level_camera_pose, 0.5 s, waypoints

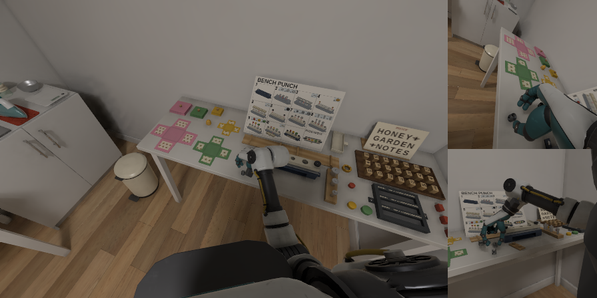R 90 663 437, -3 100 4, -64 -5 77, 30, tips 15 25 124, 24 69 126, 6 69 125, -10 40 66, -22 39 60. Base. Camera 1517, 0 77 64, 100 0 0
R523666359497600504436495577030t500500500i500500500m500500500r500500500l500500500 B500500500

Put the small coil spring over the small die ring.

R522673360497600504436495577028t500502500i500498500m500497500r499500499
